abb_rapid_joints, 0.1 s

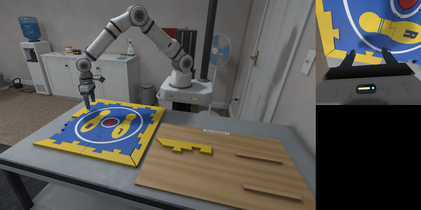R joints 49 43 89 0 47 24, 453 -453 70, -1 0 -100, 96 30 -1, 81. Torso joints 531. Base. Camera 1198 147 502, -86 -24 -45, -27 96 0
MoveAbsJ [48.9,43.3,89.3,-0.4,47.5,24.1], vmax, fine, tool0;
g_MoveTo 80.5;
Set_torso [531.5];
Set_base [0.0,0.0,0.0];

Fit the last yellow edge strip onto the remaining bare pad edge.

MoveAbsJ [43.9,39.6,96.3,-0.4,44.2,30.7], vmax, fine, tool0;
g_MoveTo 58.0;
Set_base [-0.1,0.0,0.0];
